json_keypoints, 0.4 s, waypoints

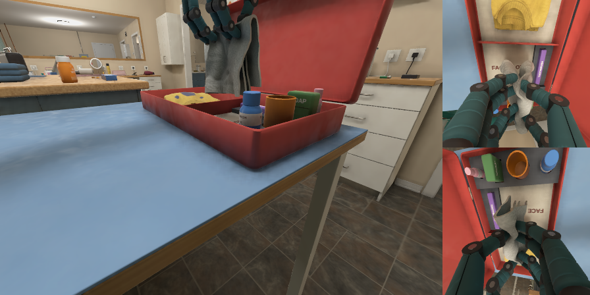R 580 -25 197, 19 -12 -97, -57 79 -21, 3, tips 0 -16 145, 12 5 146, -12 4 147. L 634 21 195, 4 -20 -98, 59 -79 19, 0, tips 0 13 144, 12 -6 145, -12 -3 145. Base. Head 0 24. Camera 186 -1 130, 91 0 -41, 0 -100 0
{"right": {"points": [556.6, -10.3, 314.0, 586.2, -33.8, 199.5, 573.0, -15.6, 194.7], "thumb": [0.0, -15.5, 145.0], "index": [11.5, 4.6, 145.7], "middle": [-11.5, 4.4, 146.8]}, "left": {"points": [628.6, 45.6, 312.8, 639.6, 13.1, 197.4, 627.6, 29.2, 193.5], "thumb": [0.0, 13.2, 144.3], "index": [11.5, -5.7, 145.2], "middle": [-11.5, -3.0, 145.4]}, "base": [0.0, 0.0, 0.000], "head": [0.000, 0.419]}

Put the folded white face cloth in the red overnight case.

{"right": {"points": [556.0, -9.5, 314.3, 584.8, -32.0, 199.6, 573.3, -16.1, 195.3], "thumb": [0.0, 5.8, 135.0], "index": [11.5, -8.9, 139.0], "middle": [-11.5, -13.7, 137.3]}, "left": {"points": [628.6, 46.4, 313.2, 639.5, 13.9, 197.7, 627.7, 29.6, 193.9], "thumb": [0.0, -4.6, 134.8], "index": [11.5, 7.1, 138.6], "middle": [-11.5, 10.8, 138.3]}, "base": [2.7, -9.1, -0.015], "head": [-0.001, 0.418]}
